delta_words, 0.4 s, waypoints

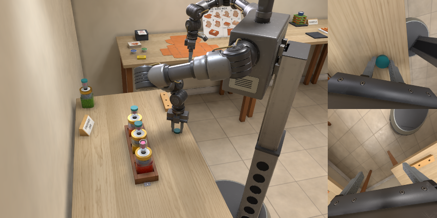R 184 741 1676, 0 100 0, -14 0 -99, 110. L 86 958 1190, 0 100 -1, 97 0 -24, 36. Base. Camera 1832, 1 57 82, 100 -1 0

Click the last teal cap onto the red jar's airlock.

R right 0 L left 7 up 49 near 14 close 10 B500500500
